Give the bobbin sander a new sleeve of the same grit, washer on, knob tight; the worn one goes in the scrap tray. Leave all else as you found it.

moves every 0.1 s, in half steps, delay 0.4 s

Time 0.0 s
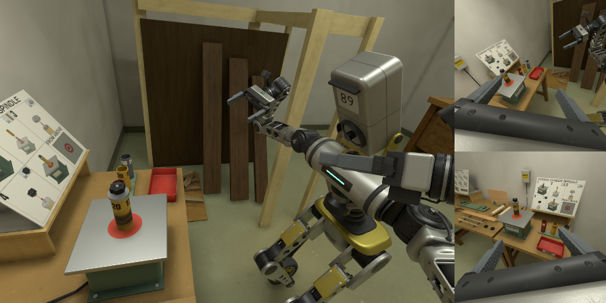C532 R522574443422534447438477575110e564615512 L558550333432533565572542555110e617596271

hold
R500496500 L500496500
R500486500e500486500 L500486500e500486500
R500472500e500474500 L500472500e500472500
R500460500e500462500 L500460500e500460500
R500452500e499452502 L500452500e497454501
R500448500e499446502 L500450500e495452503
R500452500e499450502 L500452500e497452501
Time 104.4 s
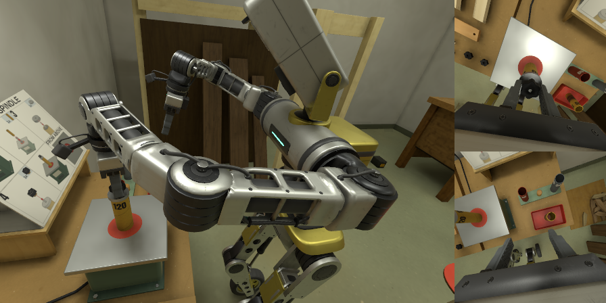C532 R461586420473596496485500599072e499552489 L445600357500600500465500594036e499554310

L500500500500608500500
L500500500500608500500
L500500500500608500500
L500500500500608500500
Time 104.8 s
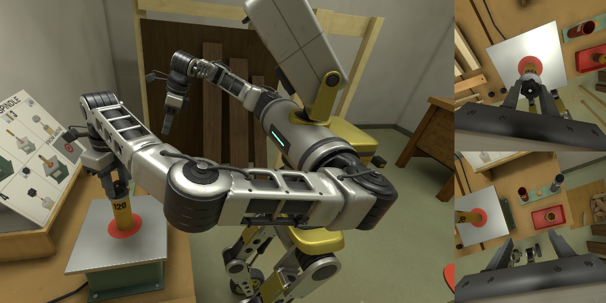C532 R461586420473596496485500599072e499552489 L445600357500600500543500590036e499554310

L500500500500608500500
L500500500500608500500
L500500500500608500500
L500500500500608500500
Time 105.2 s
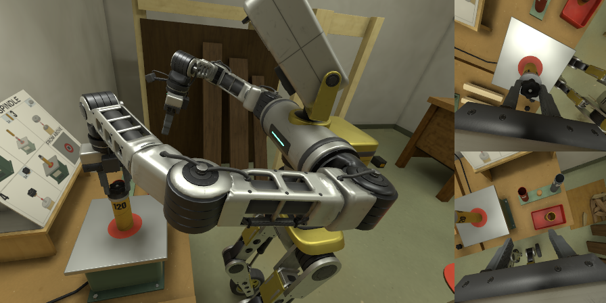C532 R461586420473596496485500599072e499552489 L445600357500600500595500532036e499555310

L500500500500608500500
L500500500500608500500
L500500500500608500500
L500500500500608500500
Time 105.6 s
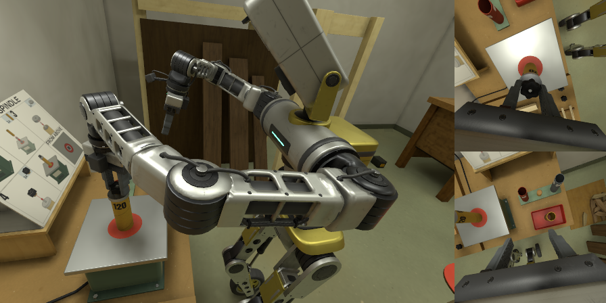C532 R461586420473596496485500599072e499552489 L445600357500600500588500453036e499555309

L500500500500584500500
L500500500500540500500
L500500500500510500500
hold
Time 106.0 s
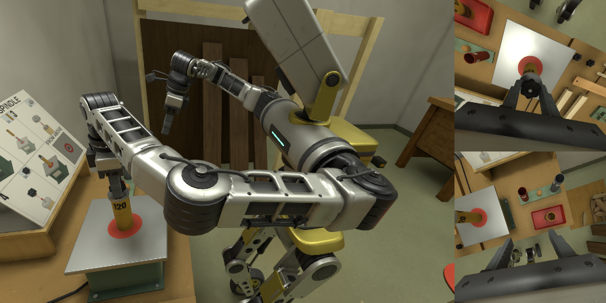C532 R461586420473596496485500599072e499552489 L445600357500600500528500404036e499555309

hold
L500500500500500500510
hold
hold
hold
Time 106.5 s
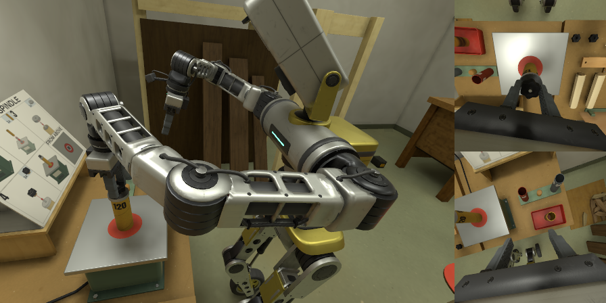C532 R461586420473596496485500599072e499552489 L445600357500600500500500400036e499556309

L500500500500476500500
L500500500500434500500
L500500500500402500500
L500500500500392500500
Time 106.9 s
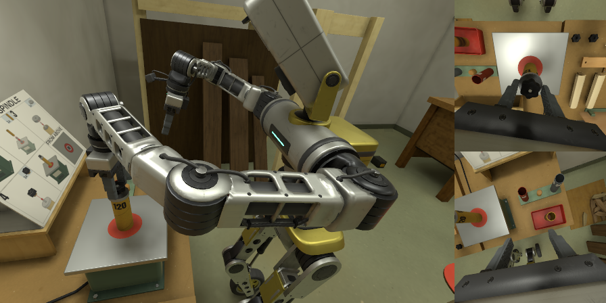C532 R461586420473596496485500599072e499552489 L445600357500600500500500400046e499556309

L500500500500392500500
L500500500500394500500
L500500500500394500500
L500500500500392500500
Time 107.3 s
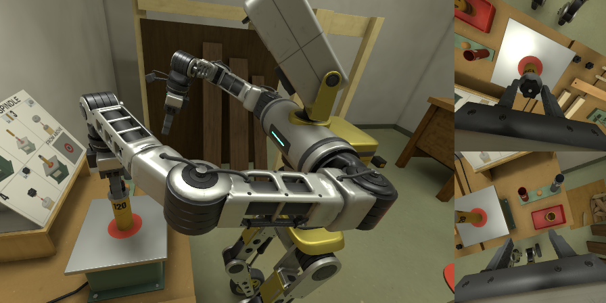C532 R461586420473596496485500599072e499552489 L445600357500600500550500414046e499555309

L500500500500392500500
L500500500500392500500
L500500500500392500500
L500500500500392500500
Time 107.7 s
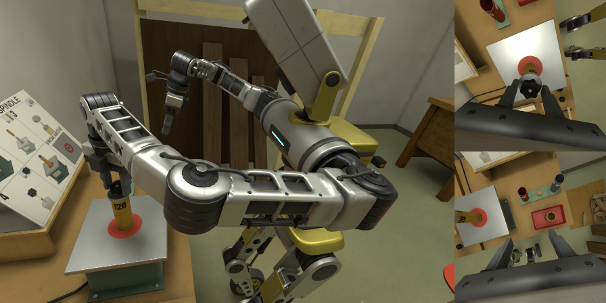C532 R461586420473596496485500599072e499552489 L445600357500600500597500476046e499555310

L500500500500392500500
L500498500500394500500
L500498500500394500500
L500500500500392500500
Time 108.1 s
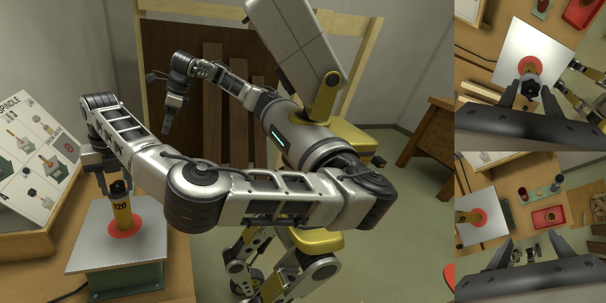C532 R461586420473596496485500599072e499552489 L445600357500600500584500554046e499555310

L500502500500392500500
L500500500500392500500
L500500500500392500500
L500500500500392500500
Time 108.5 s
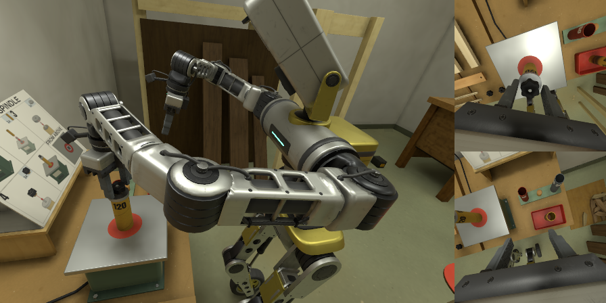C532 R461586420473596496485500599072e499552489 L445600357500600500520500598046e499554310

L500500500500392500500
L500500500500394500500
L500500500500394500500
L500500500500392500500
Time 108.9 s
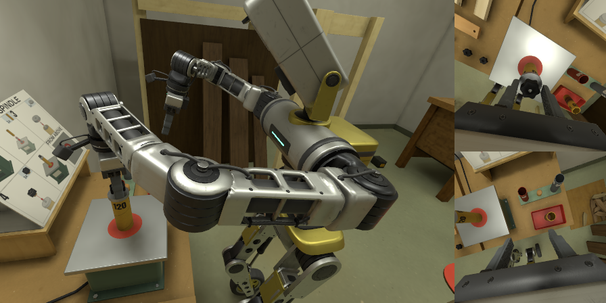C532 R461586420473596496485500599072e499552489 L445600357500600500443500582046e499554309

L500500500500392500500
L500500500500392500500
L500500500500416500500
L500500500500460500500
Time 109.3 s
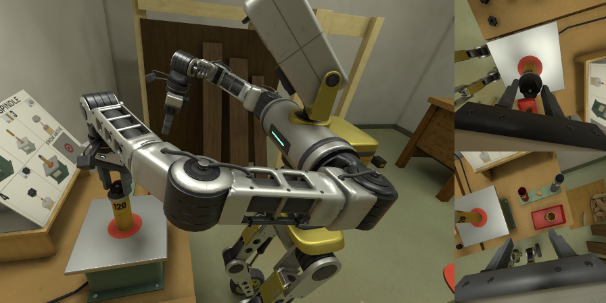C532 R461586420473596496485500599072e499552489 L445600357500600500401499516046e499553309

hold
hold
L500500500500500500479
hold
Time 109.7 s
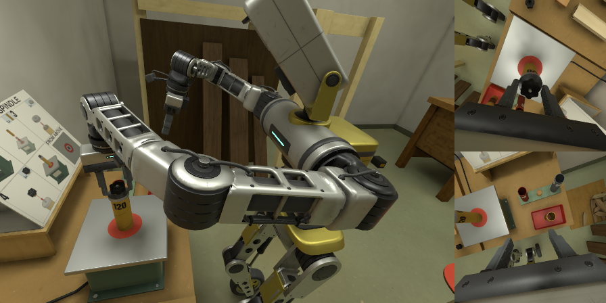C532 R461586420473596496485500599072e499552489 L445600357499600500413499451046e499552309

hold
hold
L500500500500524500500
L500500500500568500500
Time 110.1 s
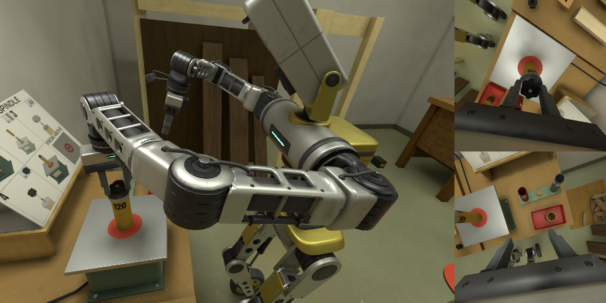C532 R461586420473596496485500599072e499552489 L445600357500600500413500450036e499552309

L500500500500600500500
L500500500500608500500
L500500500500610500500
L500500500500610500500
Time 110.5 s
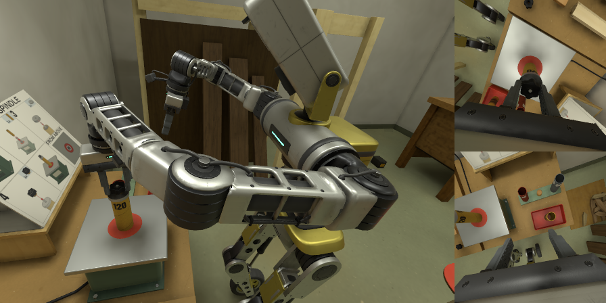C532 R461586420473596496485500599072e499552489 L445600357500600500407500462036e499552309

L500500500500610500500
L500500500500610500500
L500500500500610500500
L500500500500610500500
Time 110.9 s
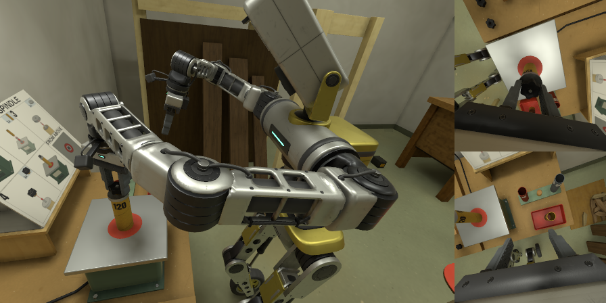C532 R461586420473596496485500599072e499552489 L445600357500600500405500531036e499553309

L500500500500610500500
L500500500500610500500
L500500500500610500500
L500500500500610500500
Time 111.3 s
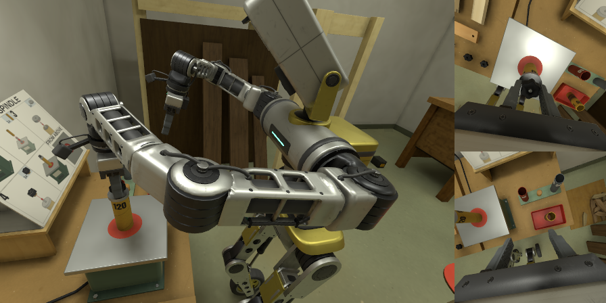C532 R461586420473596496485500599072e499552489 L445600357500600500468500595036e499554309

L500500500500610502500
L500500500500610502500
L500500500500610500500
L500500500500610500500
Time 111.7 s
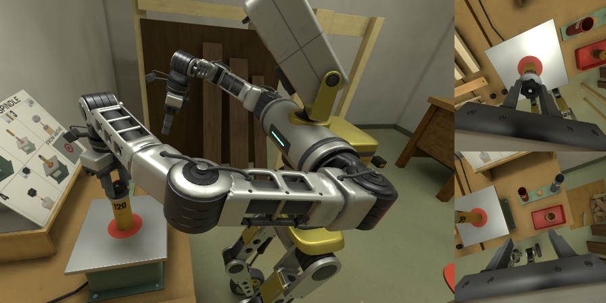C532 R461586420473596496485500599072e499552489 L445601357500600500547500588036e499554309

L500500500500610502500
L500500500500610502500
L500500500500610502500
L500500500500610502500
